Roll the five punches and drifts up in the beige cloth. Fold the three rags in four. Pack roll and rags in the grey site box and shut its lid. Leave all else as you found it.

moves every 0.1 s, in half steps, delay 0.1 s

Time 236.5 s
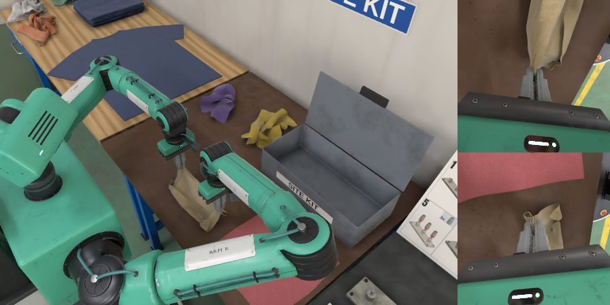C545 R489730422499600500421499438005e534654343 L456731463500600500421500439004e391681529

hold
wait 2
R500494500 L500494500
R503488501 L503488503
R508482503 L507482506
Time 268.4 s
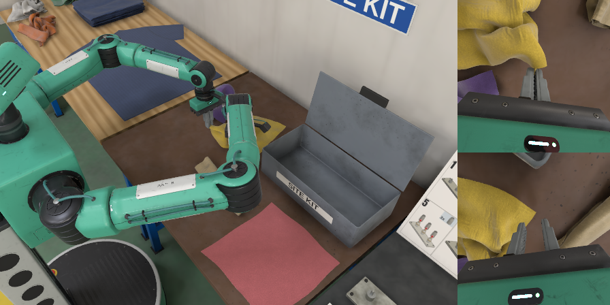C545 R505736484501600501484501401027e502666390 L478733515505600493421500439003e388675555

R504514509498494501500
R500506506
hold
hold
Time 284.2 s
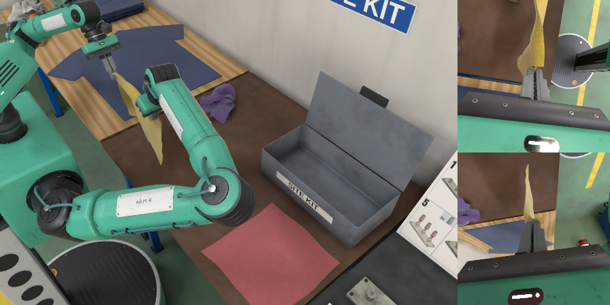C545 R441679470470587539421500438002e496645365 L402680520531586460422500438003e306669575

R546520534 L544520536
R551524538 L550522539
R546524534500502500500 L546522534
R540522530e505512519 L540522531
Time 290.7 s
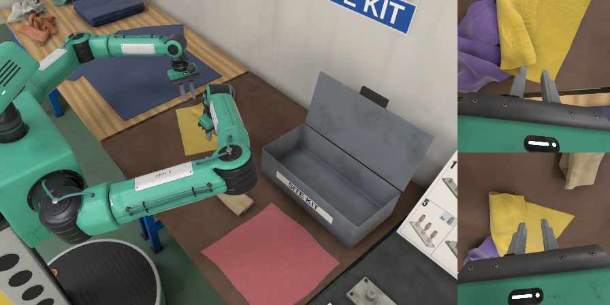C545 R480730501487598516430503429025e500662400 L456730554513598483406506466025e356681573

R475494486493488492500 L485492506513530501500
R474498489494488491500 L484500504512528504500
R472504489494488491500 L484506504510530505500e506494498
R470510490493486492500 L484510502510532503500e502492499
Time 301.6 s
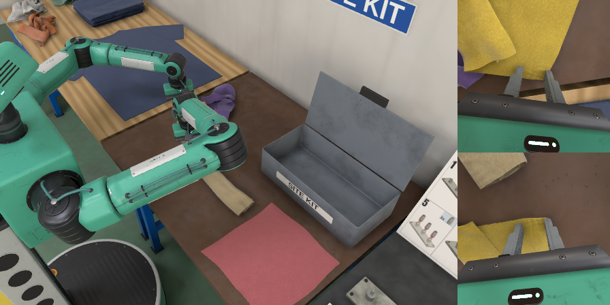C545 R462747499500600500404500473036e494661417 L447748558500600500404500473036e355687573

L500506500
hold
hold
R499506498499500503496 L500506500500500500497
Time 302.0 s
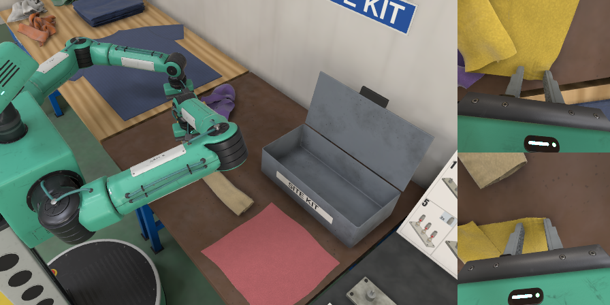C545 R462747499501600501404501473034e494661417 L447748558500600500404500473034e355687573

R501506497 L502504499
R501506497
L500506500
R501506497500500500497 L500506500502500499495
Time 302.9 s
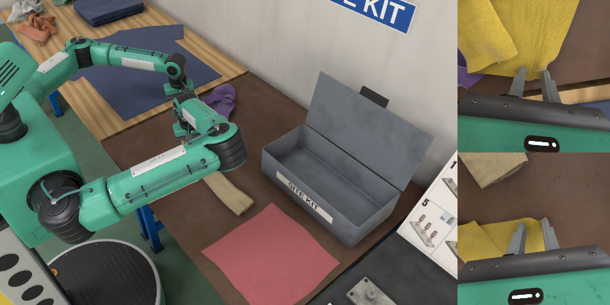C545 R462746499500600501404500473027e494661417 L447748558500600500404500473027e355687573

hold
hold
R501506497500500500497 L500504500500498500496
L502506499
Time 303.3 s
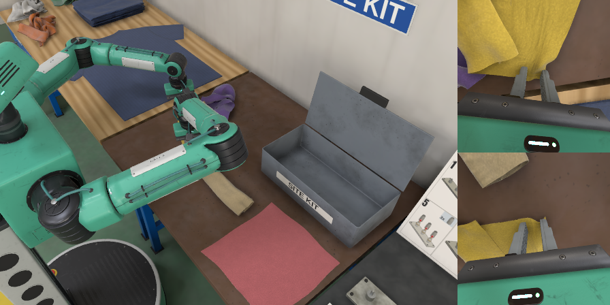C545 R462746499500600500404500473020e494661417 L447748558500600500404500473020e355687573

hold
hold
R501506497498500501496 L500506500500500500496
hold
hold
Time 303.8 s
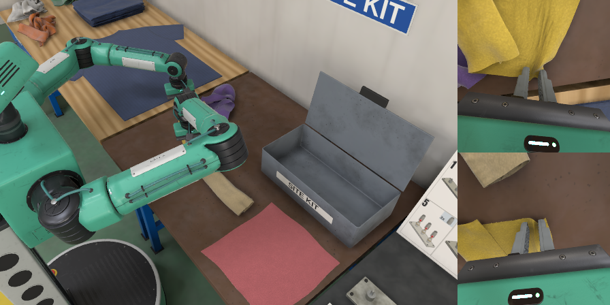C545 R463746499500600500404500473016e494661417 L448748558500600499404500472016e355687572

hold
R501506497500500500496 L500506500500500500496
L502506499
hold
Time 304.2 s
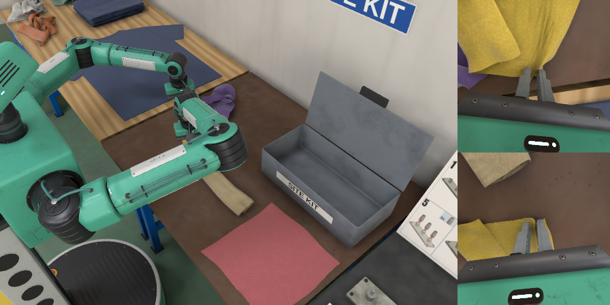C545 R463746499500600500404500473012e494661417 L448748558500600499404500472012e356687572

hold
R501506497498498501494 L502506499502500499494
R504506499500498500494 L503506501502500499494
R503506497500500500500 L503506501
R503504497500502500495 L502506499
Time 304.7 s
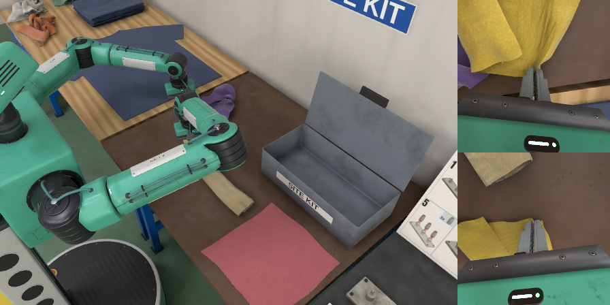C545 R463747500500600500404500472003e494661417 L448748558501600500404501473004e356687572

R501506497
hold
hold
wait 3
R504496499498498501500 L499496498
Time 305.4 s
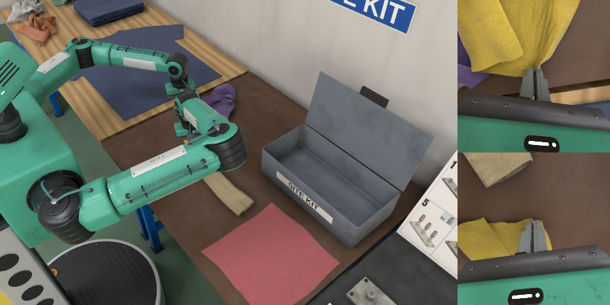C545 R463746499500600500404500473002e495661417 L449748558501600500404501473004e356687572

R506484498498496501500 L499482496500498500500
R508462499500496500500 L496460495500494500495
R508444499500494500500 L493442492500494500500
R513432499500492500500 L493432492500492500500
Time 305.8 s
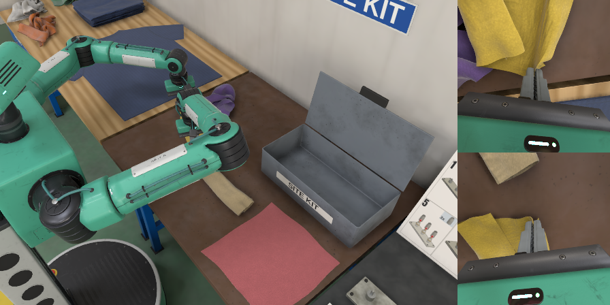C545 R465739500500600499405500470002e495658415 L448741557500600500405500470002e355684573

R516430502500490500500 L493428494501492502500
R518430502500490500500e499488496 L495428493501492502500e506464498
R518432502500492500500e494472491 L498430494500492500500
R519434503500492500500 L500432494500490500500
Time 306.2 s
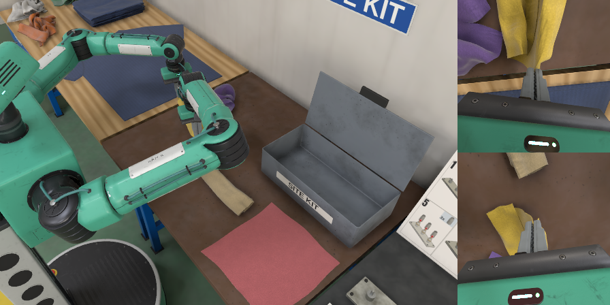C545 R469726500500600499407499464002e494654413 L447727557500600500407500464002e355678573

R519434503500490500500 L500434496500490500500
R521436505500490500500 L503436497500490500500
R526436505500490500500 L505436496500490500500
R526436505500488500500 L505436496500490500500
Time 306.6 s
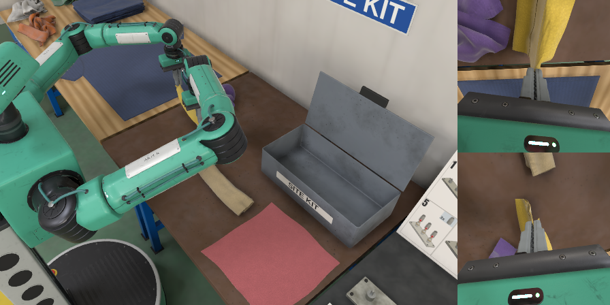C545 R473712501500600499410499457002e493648411 L448713556500600500410500457002e356672572

R526436507500488500500 L505434496500490500500e512464491
R524438508500490500500 L503436497500490500500
R523440508500490500500 L503440497500490500500
R524442512500490500500 L506442498500490500500
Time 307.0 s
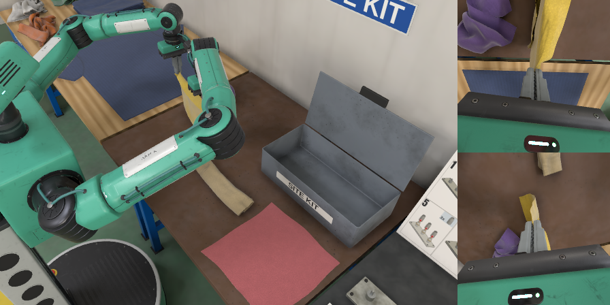C545 R480696503499600499414499449002e491643411 L449697556500600500414500450002e359663570

R525442514500490500500 L506442500500490500500e514458486
R526442516502490499500 L507442502500490500500e510446483
R526442516502490499500 L507440502500488500500e519456482
R525446514500490500500 L508444503500490500500e516460481
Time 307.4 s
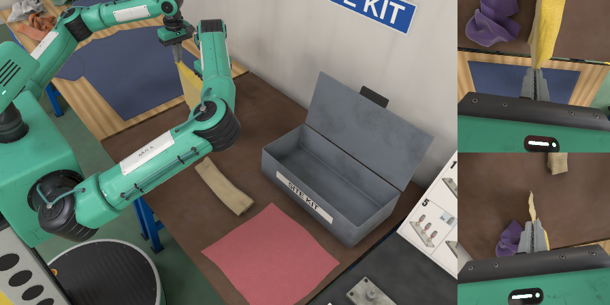C545 R485685507499600500418499443002e489640413 L451686556500600499417499444002e361656568

R522454513499492498500 L508454503502492499500e514460482
R516464509499494498500 L505464502502494499500e511470485
R510476505502496499500 L503476501500496500500e511484489
R505488502 L501486497
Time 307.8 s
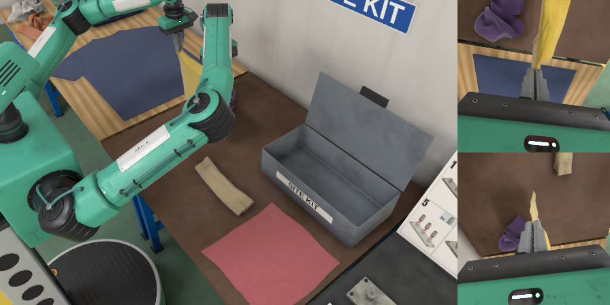C545 R490676510500600499421499439002e485637418 L453677557500600500421500439002e363646564

hold
hold
hold
hold
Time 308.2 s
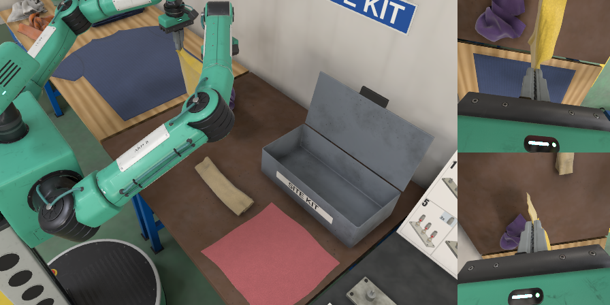C545 R490675510500600500421500439002e485637418 L453676557500600500421500439002e363646563

hold
hold
hold
hold
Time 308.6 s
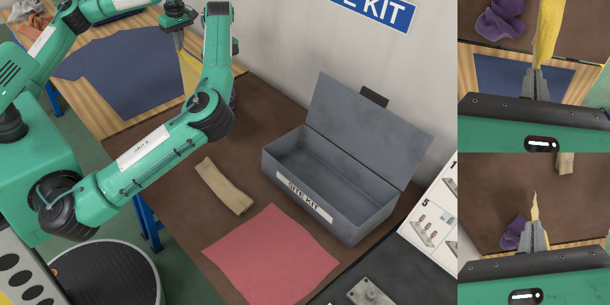C545 R490675510500600500421500439002e485637418 L453676557500600500421500439002e363646563

R499498496500498500500
hold
hold
hold
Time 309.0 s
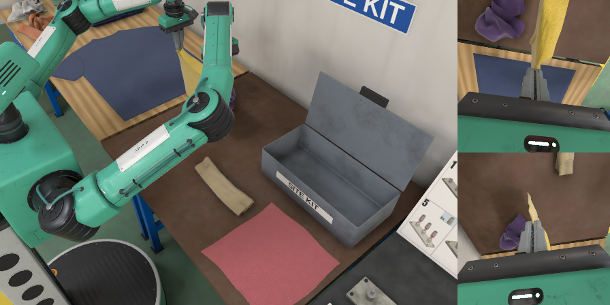C545 R490675510500600500422499438002e485637418 L453676557500600500421500439002e363646563

hold
hold
hold
hold
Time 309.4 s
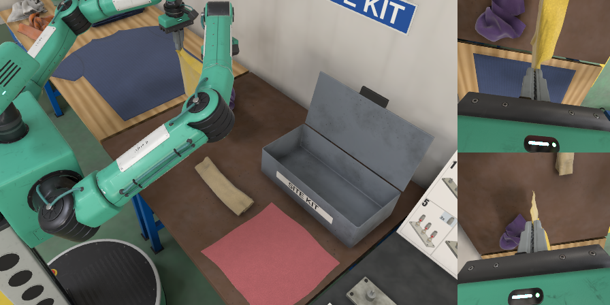C545 R490675510500600500422499438002e485637418 L453676557500600500421500439002e363646563

hold
hold
hold
hold
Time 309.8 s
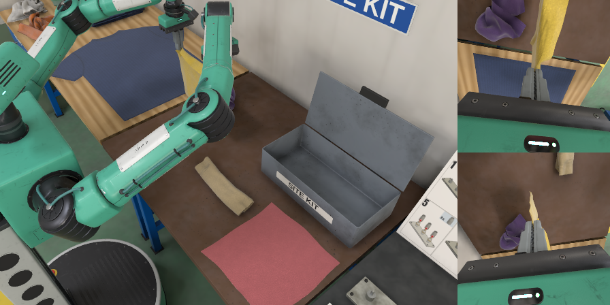C545 R490675510500600500422499438002e485637418 L453676557500600500421500439002e363646563

hold
hold
hold
hold
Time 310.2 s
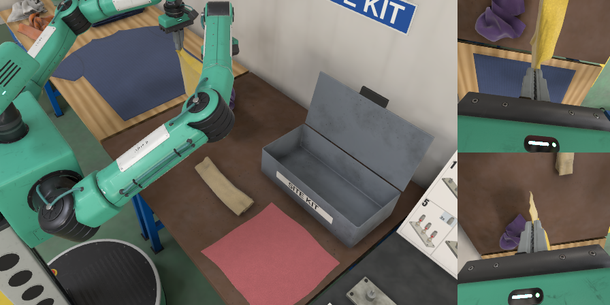C545 R490675510500600500422499438002e485637418 L453676557500600500421500439002e363646563

hold
hold
hold
R487500490 L487500490
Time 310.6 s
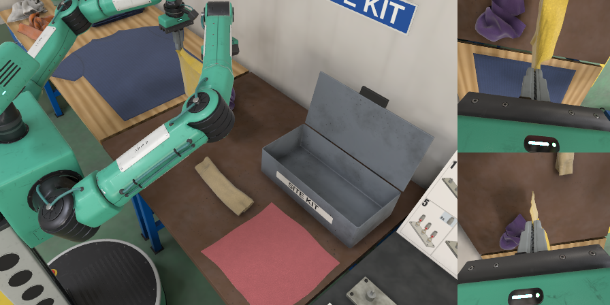C545 R490675510500600500422499438002e485637418 L453676557500600500421500439002e363646563

R475500480e503492486 L475500480
R458500465 L459498467
R442500452 L444500456
R436500446 L434502447
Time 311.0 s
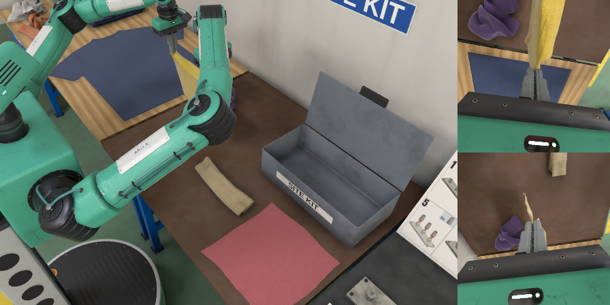C545 R483676505500600500422500438002e486635413 L446677552500600500421500439002e358646565

R430502444 L429502444e450500515
R430504444 L431504445e453498512
R436504446 L436504448e459502510
R442504452 L442504452e466504507
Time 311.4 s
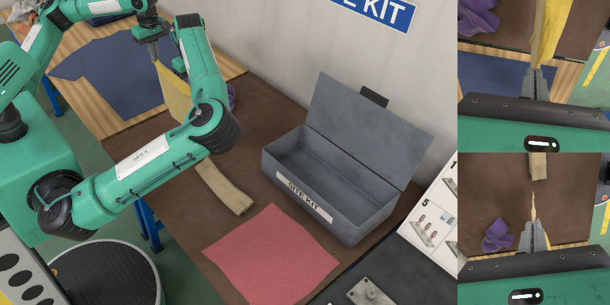C545 R468677493500600500422500438002e488633403 L431678541500600500421500439002e347647569

R446504457 L446504455e470502505
R446504457 L446506455
R445506453 L446506455
R446506455e499490481 L446508457
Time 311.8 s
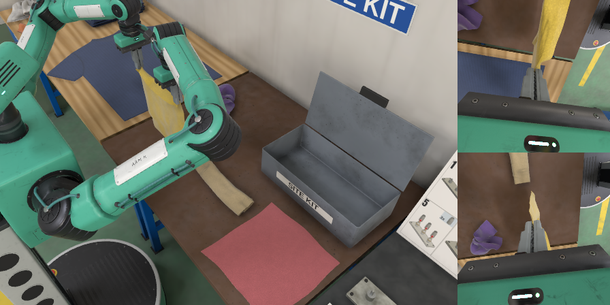C545 R456678483500600500422500438002e489631397 L419679531500600500421500439002e339647571

R449506458 L449508458
R455508462 L453508463
R461510466498500501500 L461510466
R471510475 L471510475
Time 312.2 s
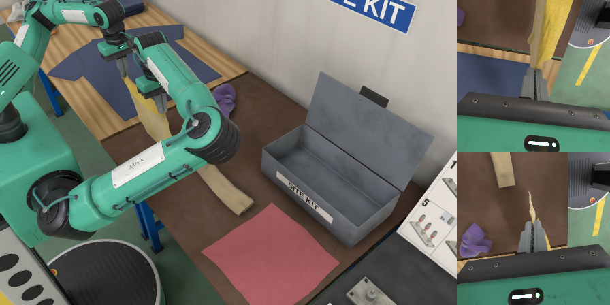C545 R445680475500600500422500438002e489629393 L408681523500600500421500439002e332648572

R480512482 L480510482
R491512493 L493512492e496500500
R503512503 L503512503
R515514511 L513512512
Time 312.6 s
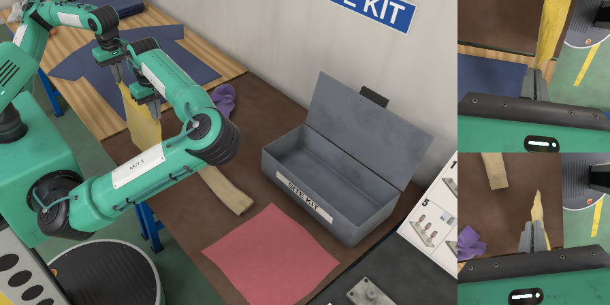C545 R442683472500600499421499438002e489629392 L405684520499600499421499439002e330648572

R523516515 L522514517
R527516519e506510509 L527516519
R528516521e504510509 L530516521
R528518521e505514513 L530518521
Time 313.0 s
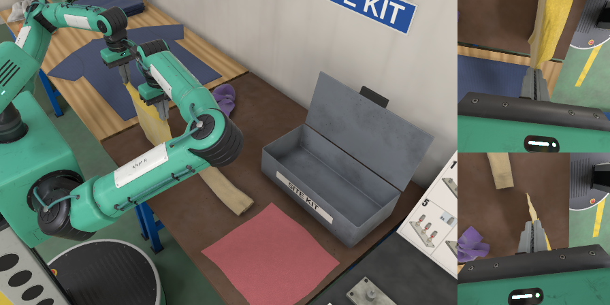C545 R448687477500600499421499438002e490632394 L410688525499600499421499439002e332650573

R530518522 L530518522
R534520525 L532518526
R536522527 L534520527
R537522528 L537522528
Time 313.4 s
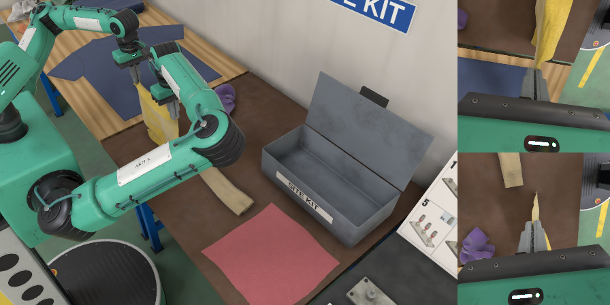C545 R455692482499600499422499438002e491635396 L418692530499600499421499439002e336653573

R537522528 L537522528
R536524527 L537524528e523510499
R534524525 L536524527e519506499
R534526525 L534524525e523512499
